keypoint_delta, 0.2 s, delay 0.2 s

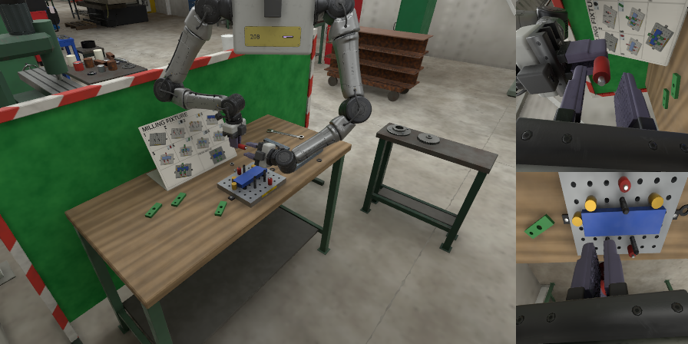R -99 643 1143, 0 100 0, 56 0 83, 9. L -39 648 1104, -83 0 56, -19 94 -28, 34. Base. Camera 1739, 0 57 82, 100 1 0

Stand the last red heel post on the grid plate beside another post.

R500499500504501507495501493 L480499514
